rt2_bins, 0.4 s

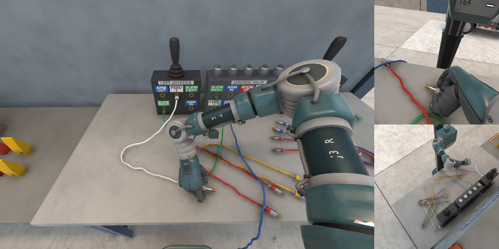R 311 -66 10, -8 -46 -88, -98 18 -1, 12, tips 17 28 106, 17 66 108, 6 43 74, -10 40 66, -22 39 60. Base. Head 0 47. Camera 133 -2 521, 68 0 -73, 0 -100 0

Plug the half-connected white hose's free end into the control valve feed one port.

0 128 127 119 127 127 129 221 128 128 128 128 128 128 128 128 128 128 128 128 128 128 128 128 128 128 128 128
